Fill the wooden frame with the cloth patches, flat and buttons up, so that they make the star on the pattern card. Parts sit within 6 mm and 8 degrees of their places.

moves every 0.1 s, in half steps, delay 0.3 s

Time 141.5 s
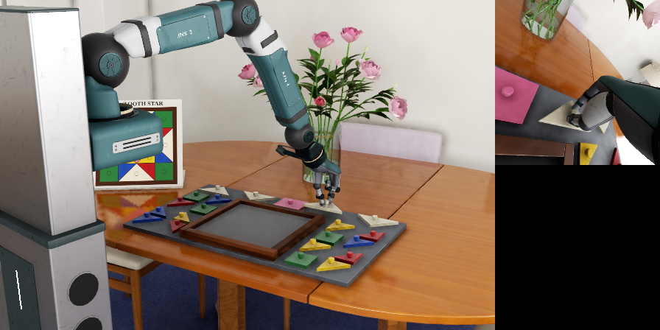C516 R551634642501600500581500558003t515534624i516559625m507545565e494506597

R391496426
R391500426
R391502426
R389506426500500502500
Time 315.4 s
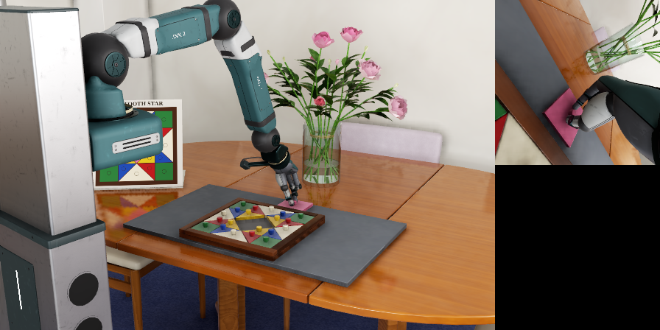C516 R533643661524596488540501592005t515532624i515561625m507543574e484514610

Rt500503499i500496499m500500499
R500500498t501506498i501494497m500500497
R500480498t501507498
R497456492502504502500t501508498i501494498m500500497
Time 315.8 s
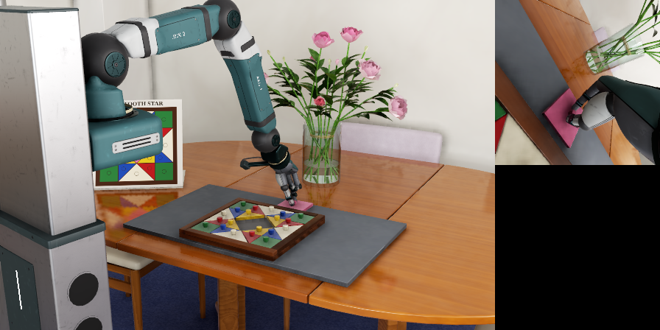C516 R533643661524596489540501592004t515532624i516559626m507543574e484514610

R484440470507514507500m500500497
R468436444512528515500m500500497
R455448421519538520500i501493498m500500497
R447466406521546521500
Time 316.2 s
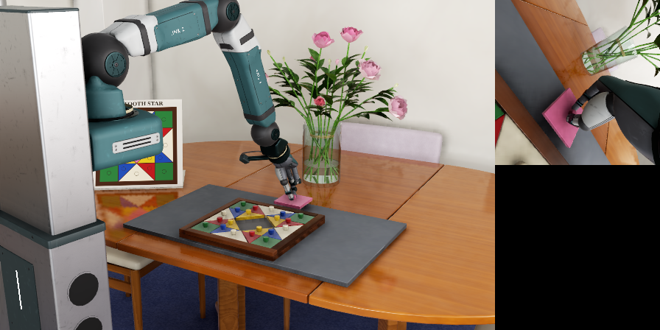C516 R531635659522597490544500590002t516534624i516559625m507544571e483505608

R442480399521550523500m500500497
R442486397524552525500
R442494397523552523500
R444500401521550521500m500501498
